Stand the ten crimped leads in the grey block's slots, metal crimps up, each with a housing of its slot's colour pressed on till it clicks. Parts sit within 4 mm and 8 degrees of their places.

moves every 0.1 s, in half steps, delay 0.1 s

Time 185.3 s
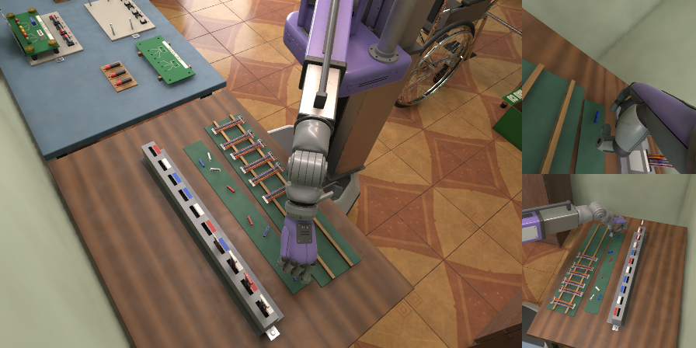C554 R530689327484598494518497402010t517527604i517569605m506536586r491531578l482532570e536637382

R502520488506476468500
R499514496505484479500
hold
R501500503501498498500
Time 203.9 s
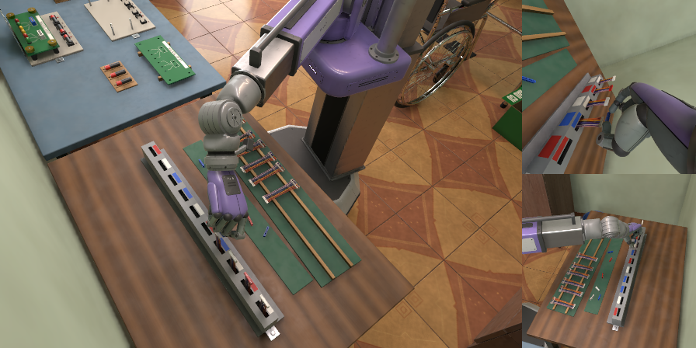C554 R489668336467589469555491417003t518531605i519565605m507533570r492529564l483531557e500624396

hold
hold
hold
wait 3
R496504499491500514500
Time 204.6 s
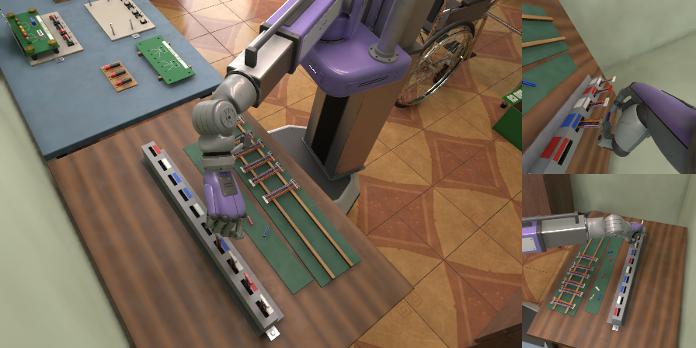C554 R489667336471591471555492417003t518531605i519565605m507533570r492529564l483531557e498622394

R491512497485500527500
R491514497478500533500
R492512497480500529500
R496510501485500518500
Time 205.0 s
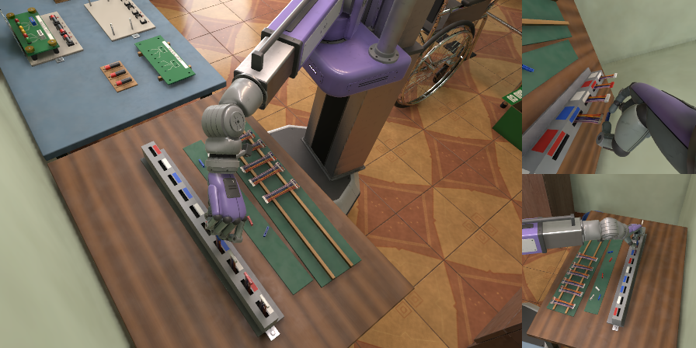C554 R487669335457582463556492418003t518531605i519565605m507533570r492529564l483531557e501626396

R499510502493500508500
R501506503
R503502503
R504498506
